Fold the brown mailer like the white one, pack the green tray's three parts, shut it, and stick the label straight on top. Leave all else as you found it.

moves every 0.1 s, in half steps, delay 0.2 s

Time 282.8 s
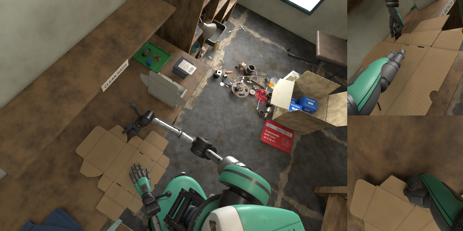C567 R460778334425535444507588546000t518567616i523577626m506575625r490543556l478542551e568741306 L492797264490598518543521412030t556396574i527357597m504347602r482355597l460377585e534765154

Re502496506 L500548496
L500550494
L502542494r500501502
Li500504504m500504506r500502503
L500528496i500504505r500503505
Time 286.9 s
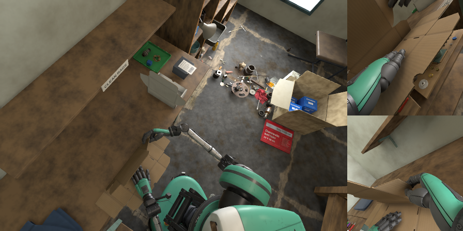C567 R500763310442527423419489558000t515568615i523576625m508581626r490543556l478542551e613761281 L492804265486595526542530414030t555396574i527357597m505346601r482355598l460377585e536764152

R534534477522510522500 Lr500507508
R534538477522510522500t512517487i499491499m497475490e525502440 Lm499518517r500507507
R532536479520510519500e528496454
R521524488513506511500e520496472 Lm499519517
R506508500502504500500e512496497
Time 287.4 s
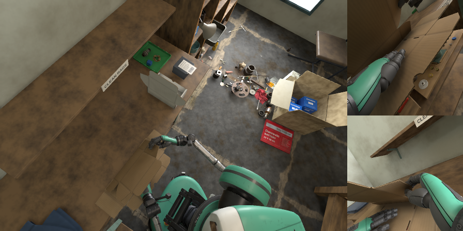C567 R508771303429527434430462560000t514567615i523576625m508582626r490543556l478542551e619763264 L492804265486595527541530414030t555396574i527357597m505346601r483355598l460377585e536764151

R485488513489502487500e517492535
R468472525478502478500e519488565 Lr499506506
R458466529474502472500e512484581
R456468532474504470500e505482584
R452472532472506470500e494480581
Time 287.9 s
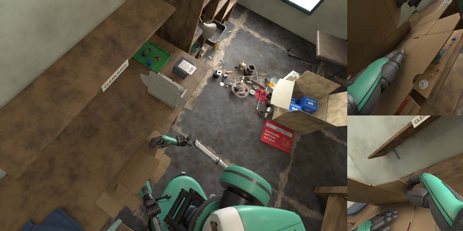C567 R506767305430526433429471564000t515567616i523576625m507581626r490543556l478542551e621762269 L492804265486595527541530414030t555396574i527357597m505346602r482356598l460377585e536764151

R450478532470506472500e482482574
R449484534470508472500 Li499508508r500506505
R446490532472510472500 Lm499519516
R448496532472510472500
R450500530472508472500 Lr500507506
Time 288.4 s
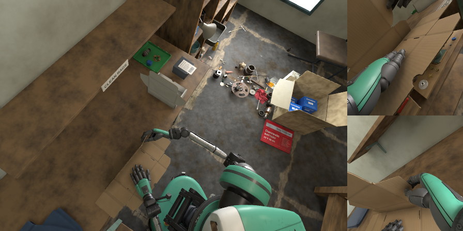C567 R494760313432524430429506570000t516568615i523576626m507579626r490543556l478542551e618757288 L492804265486595527541531414030t555396574i527357597m504346602r482356598l460377585e536764151

R450506528472508472500t511517487i498489498m498478491 Lm499519517r500507507
R450510528472510472500
R452512526472508470500
R456512524474508472500
R469510512484504481500
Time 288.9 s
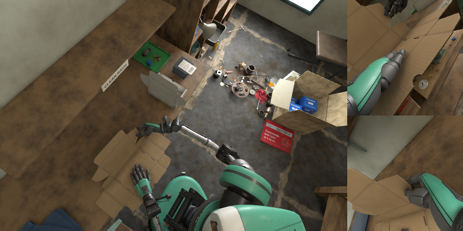C567 R482760322431522430440538571000t517568615i523577626m505578625r490543556l478542551e606754299 L492804265486595527541530414030t555396574i527357597m504346601r482356598l460377585e536764151

R484506503493502491500i499487498m499480492 Li499507508
Lr501507508
R494502496 Li499507507
Li499509508m499520518r500506507
R496502502500500500500 Lr500505506
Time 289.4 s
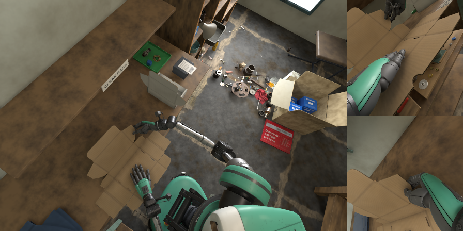C567 R478761324431522431447550568000t517568615i523577626m505578625r490543556l478542551e599752303 L492804265486595527541530414030t555396574i527356597m504346601r482356598l460377585e536764151

Li499507507
Lr500505505
Lr500507507
R496502500t509515489i499489498m500483494 Lr500507507
Rt504506496i500496500m500493498 Lm499521518r500505505
Rt500499500i500501500m500501500
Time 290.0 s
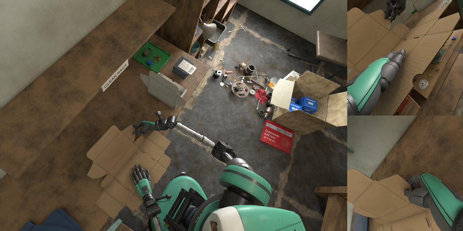C567 R478761324431522431447550569000t517568615i523577626m505578625r490543556l478542551e600752303 L492804265485595527541530414030t555396574i527357597m504346601r482355598l460377585e536764151

Ri500501500
Rt500498500i500501500m499501500
Rt501497499i500501500m499501500 Lm499521518
Rt501493500i500504500m500504500
Rt500472505i500509500m501511500r500497503l500499501
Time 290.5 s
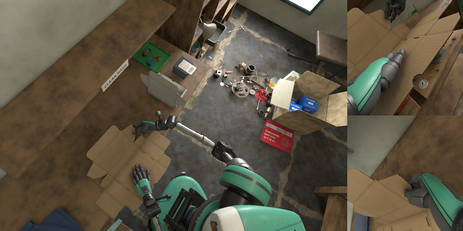C567 R478761324431522431447550569000t516565616i523580626m504581625r490543556l478542551e600752303 L492804265486595527541530414030t555396574i527357597m504346601r482355598l460377585e536764151

Rt499462508i500514500m501515500r500498506l501498505 Lm499522519
Rt499458508i500515500m501516500r500499505l500498504
Rt499467504i500511499m501511500r500500503l501499506
Rt499480501m501504500r500500502
Rt499490500m501499500r500500502l501500504 Lr500504504
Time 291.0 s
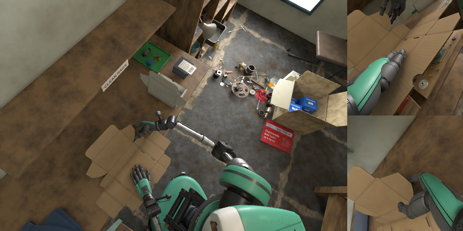C567 R478761324431522431447550569060t516523624i523597626m505599625r490541561l478540555e599752303 L492804265486595527541530414030t555396574i527357597m504346601r482355598l460377585e536764151

Ri500499500m500497500r500500502l500500502
Rt500498500i500497500m500496500r500500502
R506498520508492495500i500496500m500496500r500500502
R517496539517482491500m500495500r500500502 Lm499523519
R524498548525478490500m500495500
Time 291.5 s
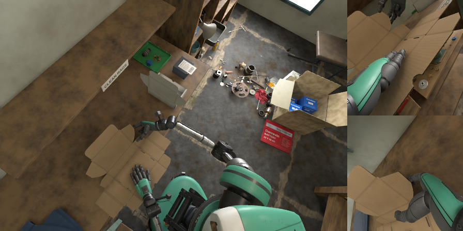C567 R478761324432523430447550568075t515508624i523598625m506597625r490540564l478539559e599752303 L492804265486595527541530414030t555396574i527357597m504346601r482355598l460377585e536764151

R523506542527478490500i501498500m500495500
R521514532529478492500i501497500m500496500
R516520525529478492500i500496500m500496500
R514522519527478492500i500496500m500496500
R512522519527478492500i500496500 Li499506507
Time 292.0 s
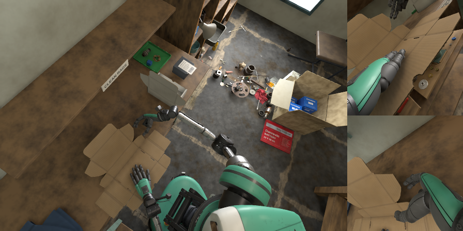C567 R485763334449545427437538568069t515508624i524593625m506590625r490540566l478539559e599745311 L492804265486595527541530414030t555396574i527357597m504346601r482356598l460377585e536764151

R513528517530478494500i500495500
R515532515530478494500 Lm499523520r500503504
R517542511526478496500
R517550509524476498500 Li499506506
R510540505516482499500 Li499506506m499524520r500503504
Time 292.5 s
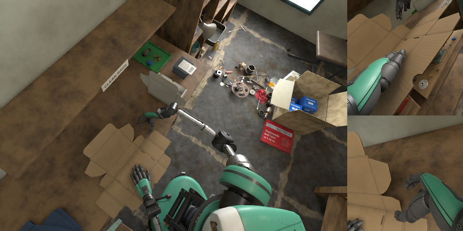C567 R491771339469568434424524561064t515508624i524587625m506587625r490540566l478539559e598742314 L492804265486595527541530414030t555396574i527356597m504346601r482355597l460377585e536764151

Lr500504504
R498504502502500500500 Li499507507r500505505
Lr500505505
Lm498524520r500503503
R496502500 Lr500503503
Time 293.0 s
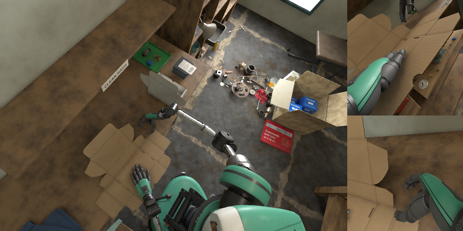C567 R494777339474573437420520556064t515508624i524587625m506587625r490540566l478539559e598742314 L492804265486595527541530414030t555396574i527357597m505346602r482355598l460377585e536764151

R489522485498500496500 Lm498525520
R481544463495500492500
R476538446496500494500 Li499506507
R475512438496500496500 Lm499525520
R491490442500500500500
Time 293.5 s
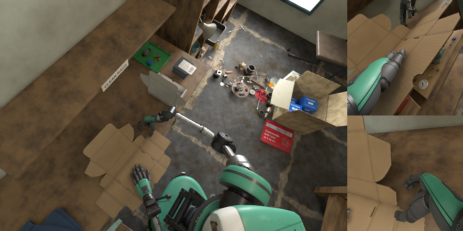C567 R491782334476572435421524556064t515508624i524587625m506587625r490540566l478539559e597743313 L492804265486595527541530414030t555396574i527357597m504346602r482355598l460377585e536764151

R512478449504500502500 Li499505506
R529472456510500503500 Li499506506
R537472455514498505500 Li499507508
R530478445517496507500 Li499508508
R515486435519496507500i500498501 Li499507507
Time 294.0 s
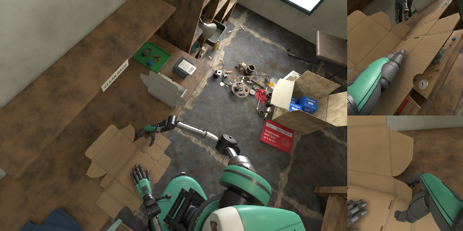C567 R494778320475575439420520557065t515508624i523588625m506587625r490540566l478539559e604746310 L492804265486595527541531414030t555396574i527357597m504346602r482355598l460377585e536764151

R496502430519498507500i501497501 Li499508508
R481518431517498507500i501496501 Li499506506r500502503
R465530443517496507500 Li499505505
R457534457519498507500i501498500
R454534476516500505500 Lr500504503
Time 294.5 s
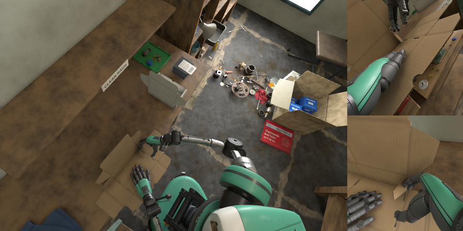C567 R495777304471583452419505558064t515508624i523585626m506587625r490540566l478539559e613747306 L492804265486595527541530414030t555396574i527357597m504346602r482355598l460377585e536764151

R459532487512500503500 Lr500504504
R474522496508500501500i501501499 Lr500503502
R488512499i500502499
Ri500502500
R498502502500500500500 Lm499526521r500502503
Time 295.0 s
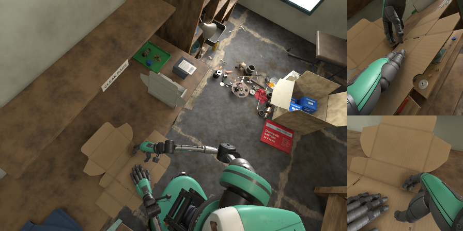C567 R486784299468587462418495558063t515508624i524585625m506586625r490540566l478539559e606753300 L492804265486595527541530414030t555396574i527356597m504346601r482355597l460377585e536764151

R512496497
R527488488502500496500
R542484479506498496500
R550484476510496497500 Lr500503503
R558486471514492503500
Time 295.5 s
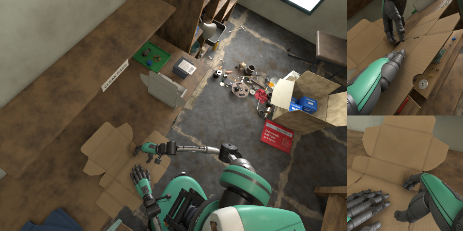C567 R490782297469588463418495557064t515508624i524586626m506586625r490540566l478539559e609753300 L492804265486595527541530414030t555396574i527356597m504346601r482355597l460377585e536764151

R562488467517490507500
R544494474512492505500
R515498491
hold
Lm499527522
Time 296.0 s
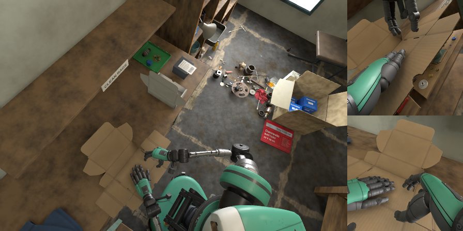C567 R504779290468590472415485551064t515508624i524586626m506586625r490540566l478539559e624749299 L492804265486595527541530414030t555396574i527356597m504346601r482355597l460377585e536764151

hold
hold
hold
R513502483511496507500 L499514492
R529502464523492514500 L499492492
R538502453527492516500e559490463 L499474492r500502503
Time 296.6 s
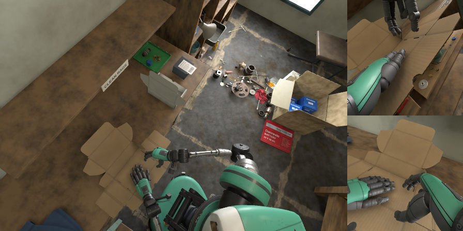C567 R504779290468590472415486551064t515508624i524586626m506586625r490540566l478539559e624749299 L492804265486595527541530414030t555396574i527356597m504346601r482355597l460377585e536764151

R540500453527492518500e559490455 L499462492485500491500i500502502m498525518r500499499
R540500453527490518500 L495450486485510491500i501497497m498517512r500498498
R538502453527492518500 L491442483483524491500i501495495m499508505r500498497
R536500453527492518500 L481446487486532495500m500495497
R537502457525492516500 L476460496490534499500m501483487
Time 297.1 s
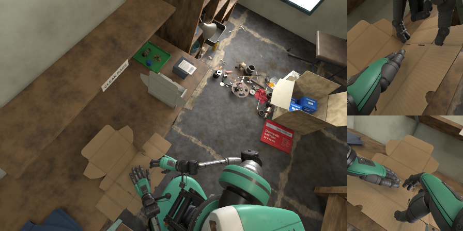C567 R513779280456589490415463538064t515508624i524586626m506586625r490540566l478539559e639747289 L492795263491598519539521411017t555396574i526361601m503369620r482357599l460377585e532764152

R524502474517494509500 L470472502492534499500m502480484
L468478505492534499500m501486487
L466480507492534501500m501492492
L467480509492534501500
L466478507494532500500
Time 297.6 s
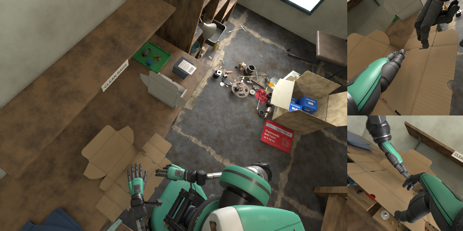C567 R519779271447585503418448525064t515508624i524586626m506586625r490540566l478539559e649744274 L486784261497599512510512401028t555396574i527357597m504350606r482355597l460377585e511760154

L466478505494532500500
L466480505494534500500
L466480507494534500500
L466478507494532500500
L468478506492532501500
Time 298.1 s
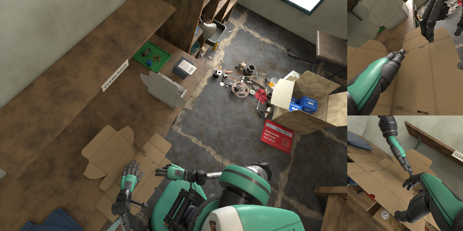C567 R519779272447585503418448526064t515508624i524586626m506586625r490540566l478539559e649744274 L477779263499600506479506402030t555396574i527357597m505347602r482355597l460377585e497753161

L468478506492534501500
L468480506494532500500
L480488504496520500500
hold
hold
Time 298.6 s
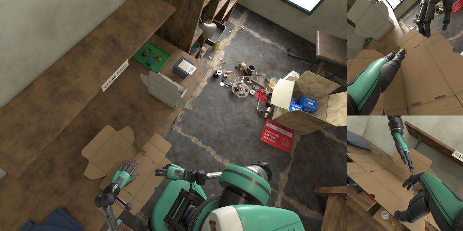C567 R519779272447585503418448526064t515508624i524586626m506586625r490540566l478539559e649744274 L468773265500600501450501413030t555396574i527357597m505347602r482355597l460377585e486745171

hold
hold
hold
R502500498
hold
R502498498
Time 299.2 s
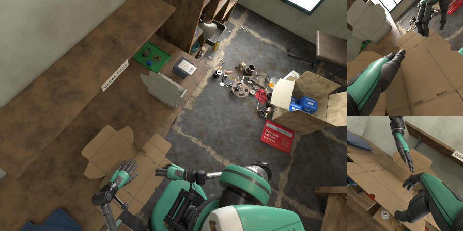C567 R519779272447585503418448526064t515508624i524586626m506586625r490540566l478539559e649744274 L468772265500600500447500415030t555396574i527357597m505347602r482355597l460377585e486745172

hold
hold
hold
Lt511507504i500504505m500502502r500501502
Lt523532520i499516515m501512510r501521516l501508508
Lt514562538i498525521m501529519r504573519l506541519
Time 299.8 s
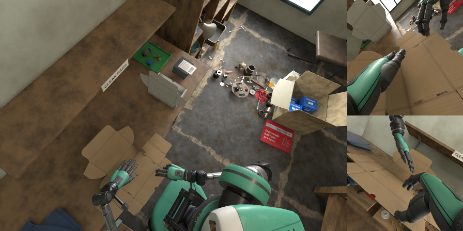C567 R519779271447585503418448526064t515508624i524586626m506586625r490540566l478539559e649744274 L468772265500600500447500415030t556396575i527357597m505347602r482355597l460377585e486745172

Lt479585544i497531520m502535518r507598483l515575502
Lt442585529m501532511r506575454l517571468
Li499512506m501519505r503530456l505540459
Lt465525500r501505480l506508472
Lt487510498r501501493l504499491
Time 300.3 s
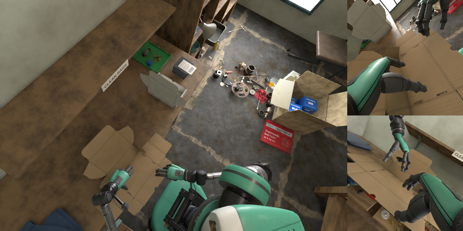C567 R519779271447585503418448526064t515508624i524586626m506586625r490540566l478539559e649744274 L468772265500600500447500415089t536495626i524394624m506389624r489459580l473460577e486745172

L500506498m500501500r500500495l502500496
L505540488l501500498
L510574477500502500500t500501500
L511572481
L505550492
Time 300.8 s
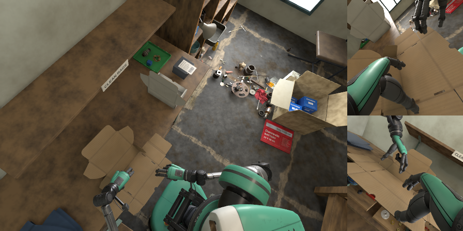C567 R519779271447585502418448526064t515508624i524586626m506586625r490540566l478539559e649744274 L468780262500600500447500415096t515512623i524394624m507394625r490460566l479461560e488747169

L502538498
L500534502
L495522510
L489520519496498500500
L484518527m497498501
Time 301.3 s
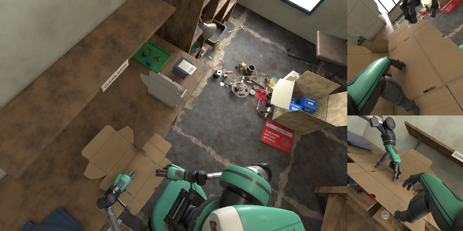C567 R520779271447585503418448526064t515508624i524586626m506586625r490540566l478539559e649744274 L469788262500600502447502415096t515513623i524394624m508395624r490460566l478461559e490749168

L482520527494496502500m496497501
L487524517t499497501m496497502
L494530506m495497502
L496530500t498497501m495497502
Lt497496501m495498502
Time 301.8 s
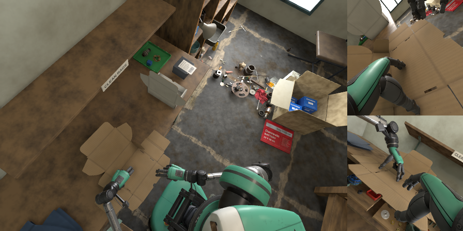C567 R520779271447585503418448526064t515508624i524586626m506586625r490540566l478539559e649744274 L467788267500600503448503415096t517514623i524394624m509394624r490460566l478461559e489748173

hold
Lt496495501m496500502
Lm496501502
hold
R494502504 Lt496494502m496502502
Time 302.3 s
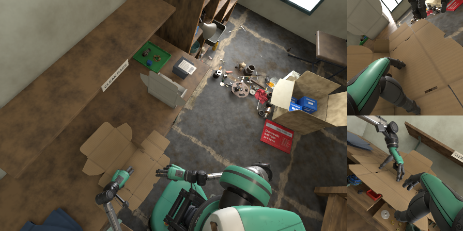C567 R520779271447585503418448526064t515508624i524586626m506586625r490540566l478539559e649744274 L467788267500600504448503415096t517514622i524394624m506391625r490460566l478461559e489748174

R492502507
Lt495493502m497503502
hold
Lt495493502m497504502
hold
Lt495492502
Re502502480 Lm497505502
R496502504e503506460 Lt494492502
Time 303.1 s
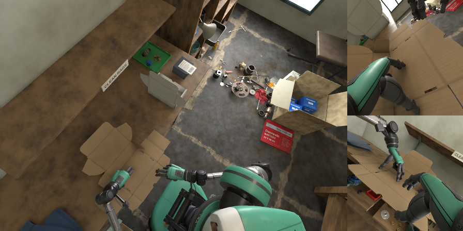C567 R519779271447585503418448526064t515508624i524586626m506586625r490540566l478539559e648744274 L467788267500600504448503415096t516514623i524394624m506392625r490460566l478461559e489748174

Re502506452
Re501506462 Lt494491502m497506502
hold
Lm497506503
Lt494490502m498507503
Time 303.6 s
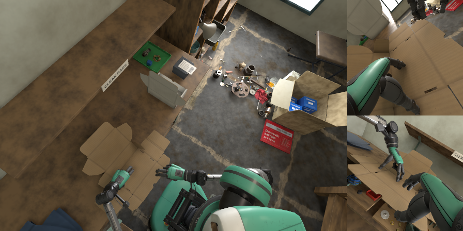C567 R520779271447585503418448525064t515508624i524586626m506586625r490540566l478539559e649745266 L467788267500600503448503414096t516514623i524394624m506392625r490460566l478461559e490748174

hold
Lt495490502
R494516504 Lm498508503
R488544503 Lt495489503
R481562508 Lm498509503
R471556516
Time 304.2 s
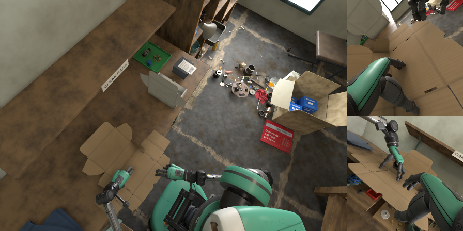C567 R519781271447585503418448525064t515508624i524586626m506586625r490540566l478539559e649746265 L467788267500600503448503414096t515513623i524394624m506392625r490460566l478461559e489748174

R464532525
R456500532498500498500 Lm498510503
R458468531496500496500
R466436525494498494500
R466420525491496491500
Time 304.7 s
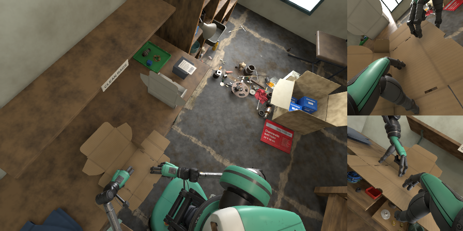C567 R511789276448585502418449526065t515506624i524586626m506586625r490540566l478539559e641752268 L467788267500600504448503414096t515513623i524394624m506392625r490460566l478461559e489748174

R452424532487496489500t500507501 Lt496490502m500511502
R437444543487496487500t500508501
R424472552487494487500t500509501 Lm501512502
R426496552487496489500t500510500
R437514545489498491500t500511500 Lt497489503m502512503
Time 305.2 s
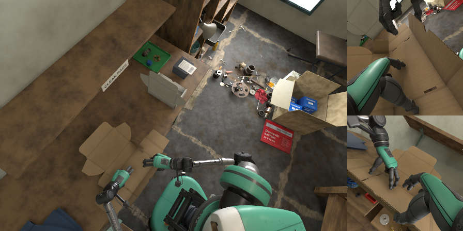C567 R500773284456589493413459528070t515502624i524586626m506586625r490540566l478539559e628753289 L467788267500600504449503414096t514513623i524394624m504392625r490460566l478461559e489748174

R456522532491498493500t499511500
R475514516 Lm502513503
Rt499509500
hold
Lm502514503
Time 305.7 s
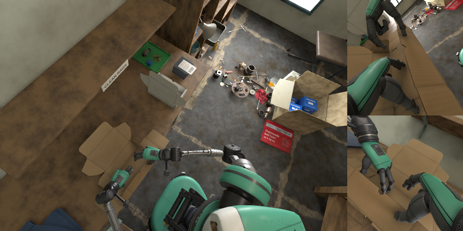C567 R490775291462591485410467529065t515507624i524586626m506586625r490540566l478539559e613753299 L466788268499600503449503414096t515512623i524394624m505392625r490460566l478461559e489748174

hold
Rt499508500 Lm502515503
R510492501502502496500t500503500i500496500m500495500 Lt497489503
R540466493503508484500t500501500
R568454497496508480500i500495500m500495500
R587462511487502485500i500495500m500495500 Lm502516503
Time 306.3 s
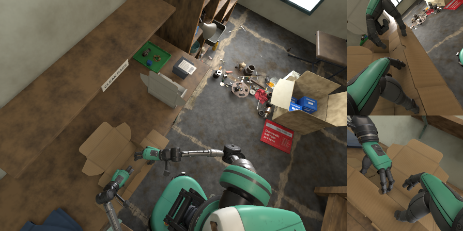C567 R491774291463592486410468529062t516509624i524585626m506585625r490540566l478539559e614753299 L466788268500600504449503414096t515512623i524394624m506392625r490460566l478461559e489748174

R598478522477496492500t499500500i500495500m500495500
R603486528473496494500i500495500m500495500
R600494524472494496500i500494500m500495500e610412499 Lt496489503m501517503
R596508517474492500500i500494500m500495500e601440458
R591522513476494504500i500494500m500495500e591458435
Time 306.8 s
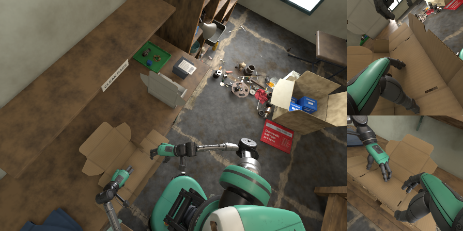C567 R514766294472593474408482534054t515508624i524577626m506577625r490540566l478539559e634738305 L466788268500600504449503414096t516512623i524394624m506392625r490460566l478461559e489748174

R583538508481496508500i500494500m500495500e576470426 Lm501517503
R564548501487504511500i500494500m500495500e558486421 Lt496489503
R533554491497518512500i500494500m500495500 Lm502518503
R503554484505528514500i500494500m500495500
R473546482509530513500i500494500m500495500
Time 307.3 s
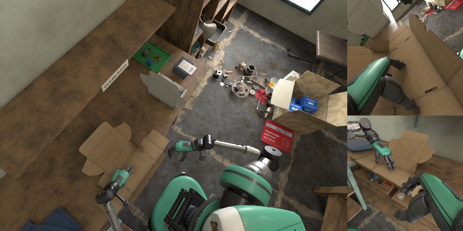C567 R538773295466584457408482536045t515508624i524567626m506568625r490540566l478539559e657729284 L466788268500600504449503414096t515513623i524394624m506393625r490460566l478461559e489748174

R451534492509528509500i500494500m500495500
R440514507506524502500i500494500m500495500
R438498523499516492500m500495500 Lm502519502
R441484537493506485500m500495500
R439478537488502481500t501513499i499495498m500498499r500500499
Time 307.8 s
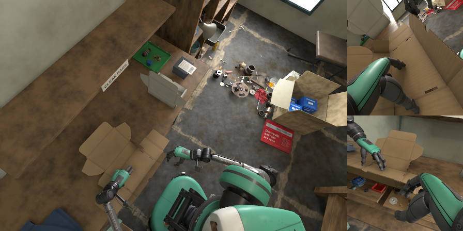C567 R529781293451583471420472554037t515508624i524558626m506561625r490540566l478539559e651743267 L466788268500600504449503414096t515512623i524394624m506393625r490460566l478461559e489748174

R432478523484500479500t502528496i497489496m500493496r500500497l501500498 Lt496488502
R426484502484500477500t503541489i496484492m499486492
R428496480484498475500t503539486i497486493m499484492r500500497l501500497e399536536
R439506461484498475500t502524490i499493496m500490495r500500497 Lt497488503
R454514445482500473500t502513495i500496498m500499500r500500497l501500498
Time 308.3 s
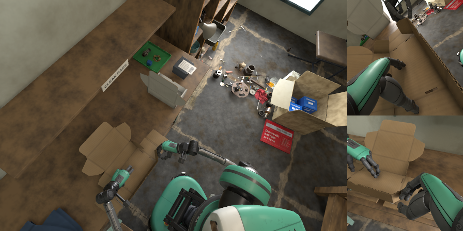C567 R513777299464586464419491558000t517534621i521545621m505549621r490540564l479539558e628757277 L466788268500600504449503414096t514513623i524394624m506393625r490460566l478461559e489748174

R471520442482500473500t501505498i501499499m501503502r500500497l500500498 Lm501518503
R488522449484500479500t499492505i501510504m502513507r500500505l500500504 Lt498489503
R497520462489500485500t499494504
R499512482t499497503
Rt500501500i500501500m500501500l500500501 Lt499490502
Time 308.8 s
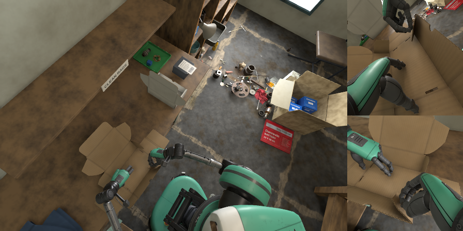C567 R504780286484585450420518558000t516539621i523550623m506548621r490540561l479539556e611762279 L466788268500600504449503414096t514511623i524394624m507393625r490460566l478461559e489748174

Rt501514496i498492497m499493497r500500498l500500498 Lt499491502
Rt503523490i497487494m499488494r500500497
Rt502518493i498490496m499491496r500500497l501500497
Rt501507497i499496498m500497498r500500497l501501497
Rt499490504i501506502m501506503r500500502l500500502 Lt500491502m501519502
